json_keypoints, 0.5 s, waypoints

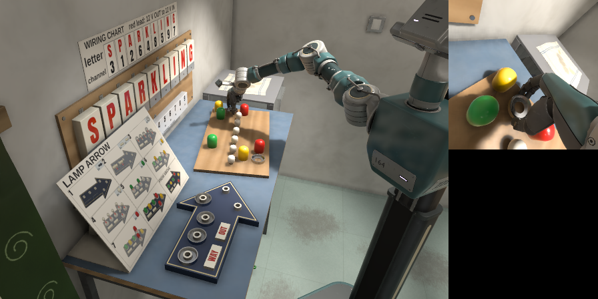R 140 -846 35, 1 0 -100, -24 -97 0, 47, tips 15 15 124, 24 76 126, 6 77 125, -10 40 59, -21 40 54. Base. Camera 809 443 758, -37 -75 -55, -90 43 3
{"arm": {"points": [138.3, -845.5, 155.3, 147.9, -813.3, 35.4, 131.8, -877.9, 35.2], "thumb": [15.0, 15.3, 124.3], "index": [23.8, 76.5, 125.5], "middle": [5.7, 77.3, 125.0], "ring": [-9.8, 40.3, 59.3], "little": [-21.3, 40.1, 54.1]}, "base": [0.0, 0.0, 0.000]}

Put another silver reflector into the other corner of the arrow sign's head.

{"arm": {"points": [165.9, -785.0, 212.4, 163.6, -758.5, 92.6, 170.9, -809.9, 92.3], "thumb": [16.1, 36.3, 120.3], "index": [22.8, 66.0, 123.6], "middle": [5.5, 65.9, 122.2], "ring": [-9.9, 41.3, 57.2], "little": [-21.6, 41.8, 51.4]}}
